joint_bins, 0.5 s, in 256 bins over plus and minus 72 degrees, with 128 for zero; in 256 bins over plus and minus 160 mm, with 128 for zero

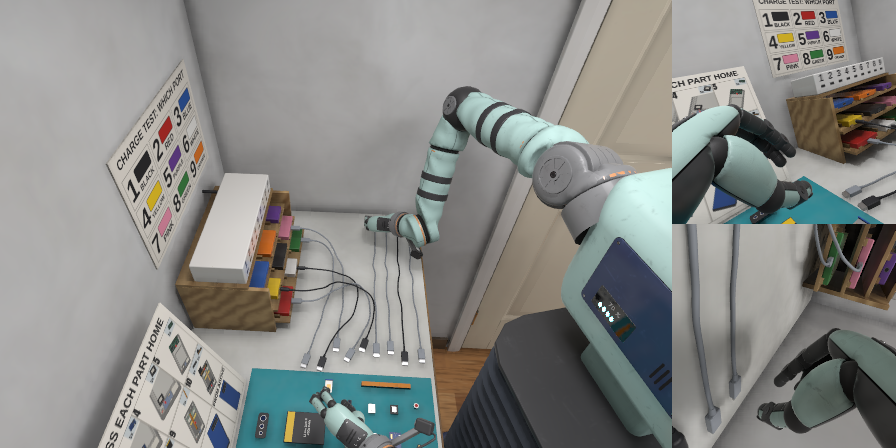R joints 22 86 -88 108 17 -93 114, 234 -604 46, -18 -80 -57, 97 -22 0, 11, tips 12 22 105, 13 56 106, 5 36 62. L joints 44 28 -66 92 12 -14 80, 450 -99 142, 3 -72 -69, -78 42 -47, 26, tips 13 -20 104, 18 -58 105, 4 -58 105. Torso joints 322. Base. Camera 509 192 875, -14 -69 -71, -98 19 0

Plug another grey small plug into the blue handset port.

126 122 128 119 127 131 129 34 128 128 128 128 128 128 128 128 128 128 128 128 128 128 128 128 83 128 128 128 128 128 128 128 128 128 128 128 128 128
